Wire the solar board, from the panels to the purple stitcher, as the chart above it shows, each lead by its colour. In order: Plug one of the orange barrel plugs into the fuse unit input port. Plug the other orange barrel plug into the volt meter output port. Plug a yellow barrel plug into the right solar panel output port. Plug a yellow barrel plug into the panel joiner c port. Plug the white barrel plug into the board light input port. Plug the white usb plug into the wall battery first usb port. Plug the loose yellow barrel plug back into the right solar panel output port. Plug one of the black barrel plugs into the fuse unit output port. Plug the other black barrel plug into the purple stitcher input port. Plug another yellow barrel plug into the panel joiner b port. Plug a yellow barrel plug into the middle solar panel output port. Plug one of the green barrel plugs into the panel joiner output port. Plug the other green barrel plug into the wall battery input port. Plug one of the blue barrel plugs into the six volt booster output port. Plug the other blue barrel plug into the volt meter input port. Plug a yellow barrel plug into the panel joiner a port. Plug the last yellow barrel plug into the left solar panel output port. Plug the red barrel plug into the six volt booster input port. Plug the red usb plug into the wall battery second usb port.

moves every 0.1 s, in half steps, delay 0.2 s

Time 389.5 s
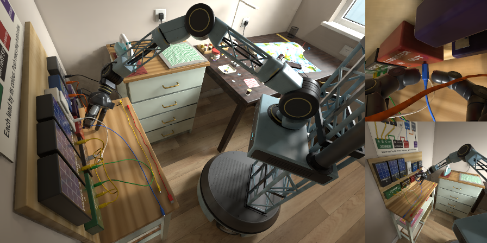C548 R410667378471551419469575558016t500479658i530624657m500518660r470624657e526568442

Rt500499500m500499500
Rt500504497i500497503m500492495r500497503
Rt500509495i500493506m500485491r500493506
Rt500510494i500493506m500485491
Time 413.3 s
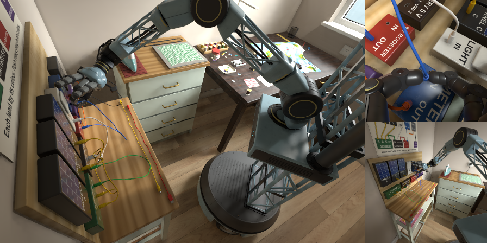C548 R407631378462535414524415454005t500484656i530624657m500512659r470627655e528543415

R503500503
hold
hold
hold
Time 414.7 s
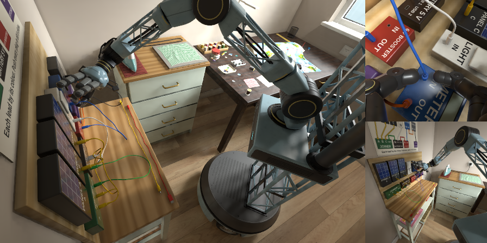C548 R410631379462535414524415454021t500477658i530625657m500521660r470625657e529542416

R555486532
R562484533
R569482531
R576480526
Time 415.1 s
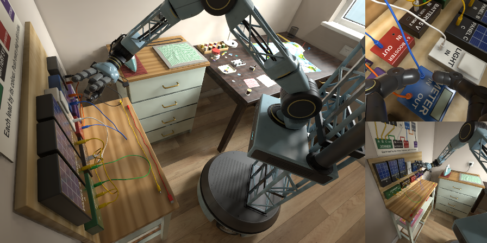C548 R420628386462535415524415454020t500477658i530625657m500520660r470625657e535535419

R577480522
R561484516
R539490510
R519496503
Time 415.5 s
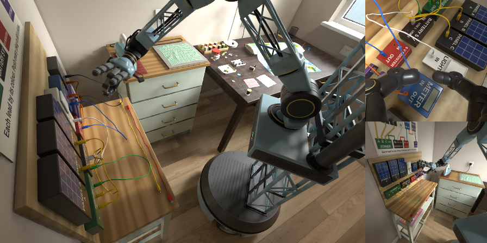C548 R437624392461535415524415454020t500477658i530625657m500520660r470625657e546523421

hold
hold
hold
R507502498503498503500
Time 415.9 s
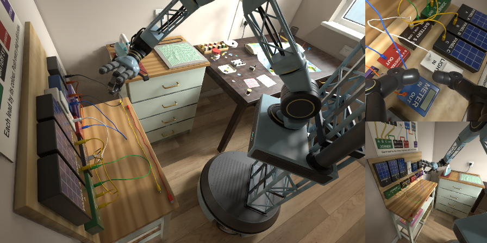C548 R440623392462535414524415454020t500477658i530625657m500520660r470625657e547522421

R518504495506494505500
R530506489509492508500
R543508484515488510500
R557512478519484514500
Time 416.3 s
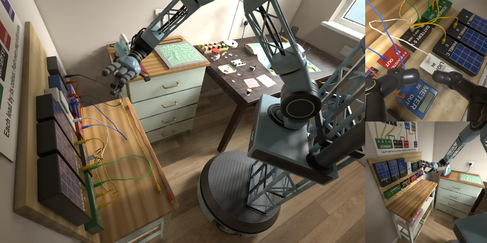C548 R442624391464537414528417452020t500477658i530625657m500520660r470625657e548521421

R565514474521480516500
R563518470522478517500
R559520466522474517500
R551524460521472516500
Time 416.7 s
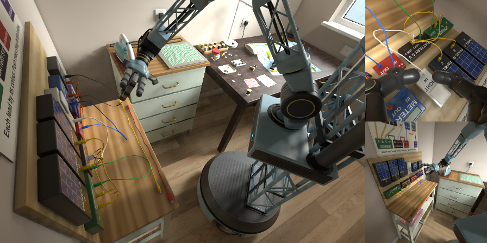C548 R455627386469545416543428446020t500477658i530625657m500520660r470625657e553515417

R541528459520474517500
R535530456520472517500
R531530453520472517500
R528532453518472516500
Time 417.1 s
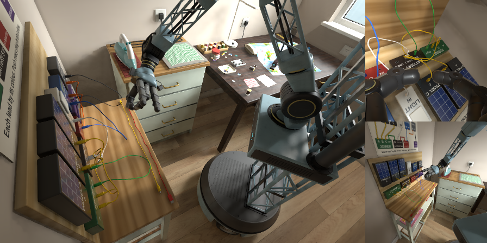C548 R465633378479554419563444446020t500477658i530625657m500520660r470625657e556511412

R528532453517472514500
R528532453517470514500
R529532451517468514500
R528532453515468513500
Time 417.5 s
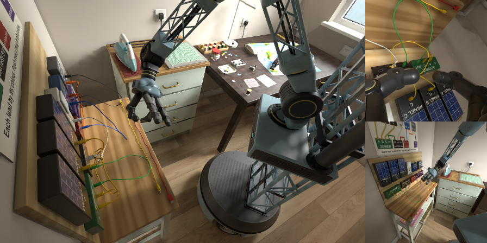C548 R471640368488563423579459455020t500477658i530625657m500520660r470625657e556511407

R528532453512470513500
R528532453512468513500
R528532453512468513500
R526532451511466512500e487508478
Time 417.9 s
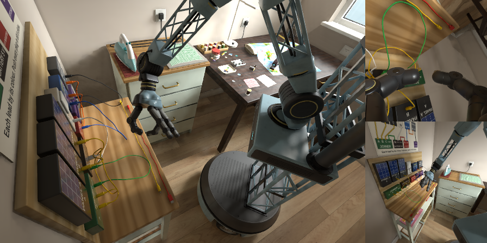C548 R479648356500570429593474475020t500477658i530625657m500520660r470625657e553511400

R528532453509466511500
R527532454508466509500
R528532453506466511500
R526534451505466510500
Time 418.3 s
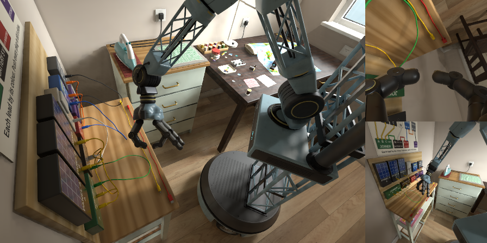C548 R485656346512576435599483498020t500477658i530625657m500520660r470625657e550514395

R527536454505466510500
R524542454505468507500
R520550456503470505500
R516560461503474505500
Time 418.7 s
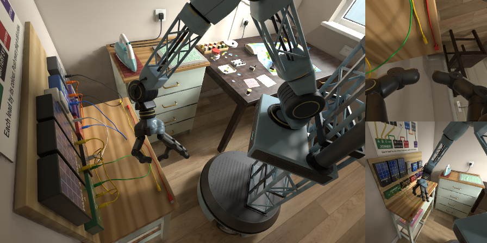C548 R490664336522579443597490523020t500477658i530625657m500520660r470625657e545518388

R510566467500478506500
R507560471500484503500
R503552479500488503500
R503538484500492503500
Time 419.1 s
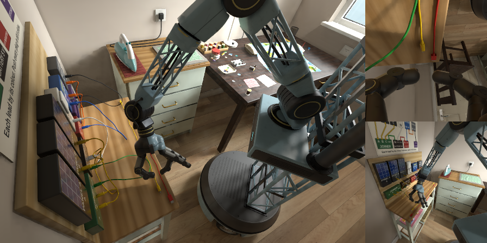C548 R493676329528580447592493538020t500477658i530625657m500520660r470625657e538524384

R502524491500496503500
R501510496
R501502498500500500500
hold
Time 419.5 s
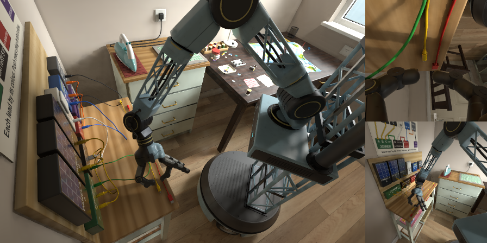C548 R493684326530581449590494543020t500477658i530625657m500520660r470625657e533531381

hold
R500504500
R501512498
R502524494
R504532493500502500500
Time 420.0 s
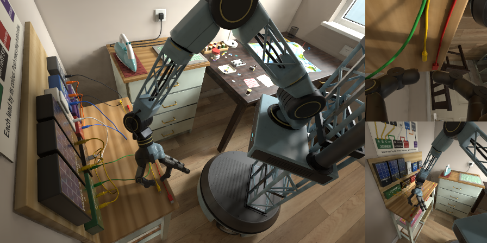C548 R493684326530580449590494543020t500477658i530625657m500520660r470625657e532532381

R505532494e483522504
R503528497e486518507
R501522498
R500518500
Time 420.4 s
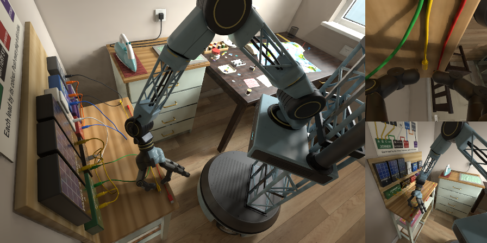C548 R494691324530580449590494543020t500477658i530625657m500520660r470625657e529536382

R499510502
R500506503
hold
R502504501
